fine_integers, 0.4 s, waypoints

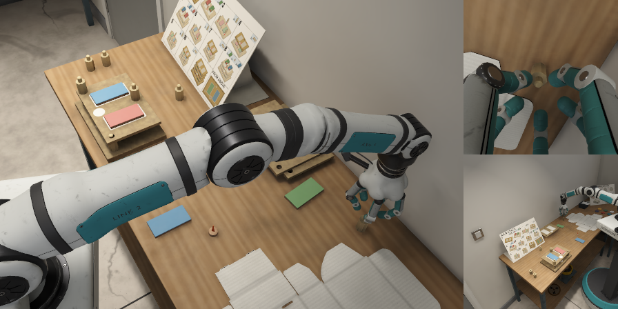R 771 172 93, -1 0 -100, 97 -22 -1, 42, tips 0 -29 147, 27 -9 147, 17 24 146, -17 23 147, -28 -9 147. Base. Camera 306 -334 984, 15 62 -77, 98 -19 4
77084,17183,9333,-24533,-19522,90,4201,0,-2895,14660,2714,-911,14690,1690,2355,14633,-1718,2348,14680,-2754,-895,14677,0,0,0

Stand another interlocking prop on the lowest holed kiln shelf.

77608,16852,8732,-24496,-19679,29,4181,0,-2891,14676,2641,-860,14688,1663,2334,14715,-1656,2324,14711,-2741,-898,14678,-11,13,-1
